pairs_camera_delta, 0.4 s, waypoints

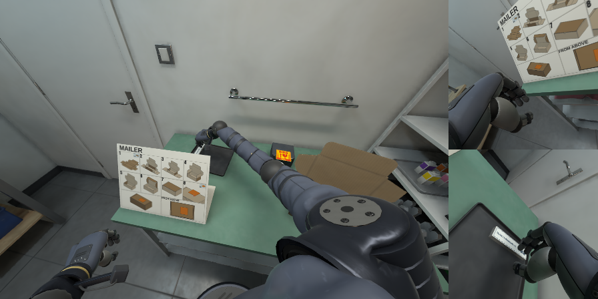R -116 -18 866, 3 51 86, -92 -32 22, 23, tips 15 28 124, 21 66 125, 4 66 125, -12 66 122, -28 68 109. L -331 295 449, -9 57 81, 37 78 -51, 18, tips 15 -30 124, 21 -63 125, 4 -63 125, -12 -64 122, -27 -66 109. Base. Head -34 42. Camera 1441, 0 -75 -67

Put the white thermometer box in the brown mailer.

R: position x=-50 y=+7 z=+13 rotation rx=+0.6 ry=-4.6 rz=-5.6 grip=+1 thumb thumb_x=+0 thumb_y=+0 thumb_z=+0 index index_x=+0 index_y=+0 index_z=+0 middle middle_x=+0 middle_y=+0 middle_z=+0 ring ring_x=+0 ring_y=-1 ring_z=+0 | L: position x=+0 y=+0 z=+0 rotation rx=+0.0 ry=+0.1 rz=+0.0 grip=+1 thumb thumb_x=+0 thumb_y=+0 thumb_z=+0 index index_x=+0 index_y=+0 index_z=+0 middle middle_x=+0 middle_y=+0 middle_z=+0 ring ring_x=+0 ring_y=-1 ring_z=+0 little little_x=+0 little_y=+0 little_z=+0 | base forward=+0 left=+0 turn_left=+0.0
